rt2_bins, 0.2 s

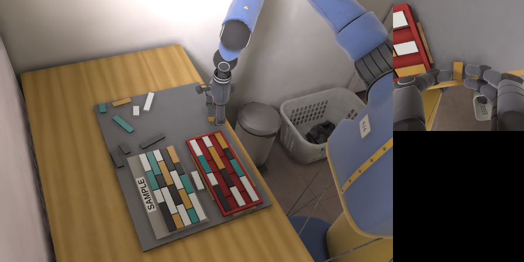R 557 -277 35, -1 0 -100, 13 -99 0, 24, tips 0 -24 159, 15 22 160, -15 22 160. Base. Camera 742 637 1033, -9 -64 -76, -100 3 9

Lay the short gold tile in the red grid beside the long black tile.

0 128 128 127 128 128 129 214 128 128 128 128 128 128 128 128 128 128 128 128
